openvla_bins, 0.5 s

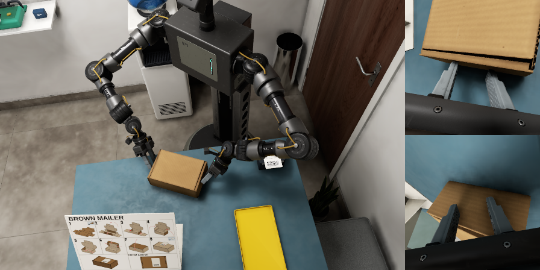R -239 136 1632, 37 87 32, 30 -44 85, 44. L 15 196 1573, -54 64 54, 31 -44 84, 44. Base. Camera 1489, -7 -53 -84

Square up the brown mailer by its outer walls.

123 110 119 194 145 113 101 123 110 119 195 145 112 103 128 128 128
